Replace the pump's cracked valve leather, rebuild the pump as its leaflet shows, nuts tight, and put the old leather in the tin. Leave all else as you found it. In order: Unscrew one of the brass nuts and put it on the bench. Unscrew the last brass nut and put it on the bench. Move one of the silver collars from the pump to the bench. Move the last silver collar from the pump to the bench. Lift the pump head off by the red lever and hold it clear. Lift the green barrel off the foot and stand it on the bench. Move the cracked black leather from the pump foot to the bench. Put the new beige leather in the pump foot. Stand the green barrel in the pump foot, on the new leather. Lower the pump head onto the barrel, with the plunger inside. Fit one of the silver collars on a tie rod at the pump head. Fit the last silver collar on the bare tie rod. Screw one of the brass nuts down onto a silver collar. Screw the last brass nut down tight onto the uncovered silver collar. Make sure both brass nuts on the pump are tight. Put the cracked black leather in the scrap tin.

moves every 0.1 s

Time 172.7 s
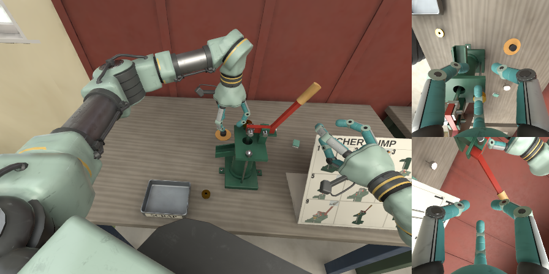C548 R574591334476512596497401511046t500469647i527516647m473516647e639568231 L516617368502600498456502590052t500532646i527484647m467481647e450566347 E526548

L525502478m485508501
L539501491m491504500
L541501504m488498502
L529501515m478490505
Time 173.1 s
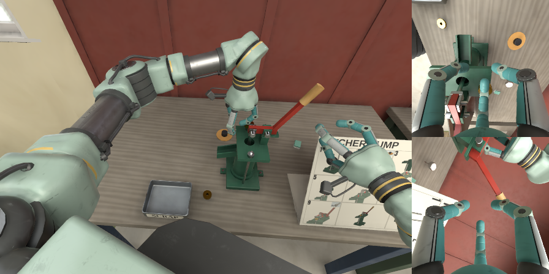C548 R574590334476511596497401511046t500469647i527516647m473516647e640568230 L526616366502600498454502589036t500532646i527484647m486502639e458566347 E526548

L511503522m468484509
L488505521m463478510
L467505513m469474508
L460499497m500491501
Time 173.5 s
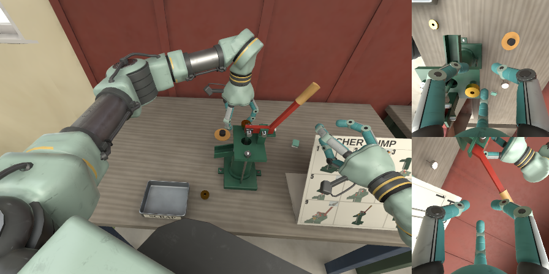C548 R574591333476512596498401511046t500469647i527516647m473516647e637568229 L520618372500600498455502589061t500532646i527484647m451482648e456565345 E526548

L469496475m517499499
L495496467m520503498
L524498472m518501498
L540499491m510498499
